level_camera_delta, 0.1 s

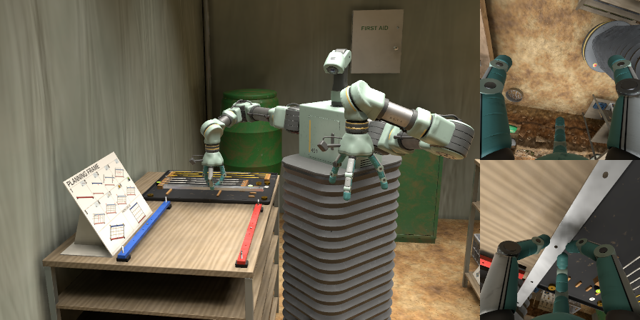R -127 648 2032, 0 100 -4, 15 4 99, 22, tips 0 -25 147, 11 12 143, -12 12 143. L 301 415 1273, 0 100 0, -56 0 83, 142, tips 0 82 147, 71 -41 147, -71 -41 147. Base. Camera 743, 0 26 97, 100 2 0

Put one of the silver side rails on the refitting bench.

R496513466498499499485t500514494i495492496m506492496 L500500500 B500500500
